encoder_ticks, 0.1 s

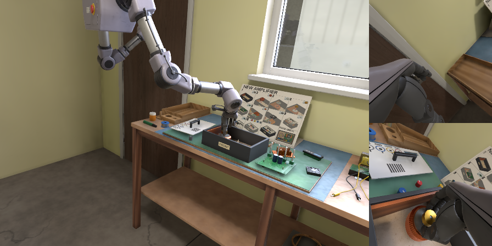R joints 8 25 73 58 -64 -66, 459 -385 74, 0 -2 -100, 66 75 -1, 32, tips 14 23 124, 23 71 126, 5 70 125, -11 40 66, -27 37 59. L joints 3 19 133 15 -97 13, 440 320 353, 0 0 -100, -100 0 0, 96, tips 15 12 123, 26 -105 124, 5 -106 125, -16 -106 122, -40 -102 103. Torso joints 656. Base. Camera -432 -1283 536, 55 77 -32, 83 -56 7
2138,2332,2880,2704,1324,1299,32,14,23,124,23,71,126,5,70,125,-11,40,66,-27,37,59,2079,2261,3556,2224,948,2192,96,15,12,123,26,-105,124,5,-106,125,-16,-106,122,-40,-102,103,656,0,0,2048

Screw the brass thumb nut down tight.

2272,2322,2704,2736,1137,989,33,14,23,124,22,71,126,5,70,125,-11,40,65,-27,37,59,2078,2263,3557,2225,948,2193,96,15,12,123,26,-105,124,5,-106,125,-16,-106,122,-40,-102,103,656,0,0,2048
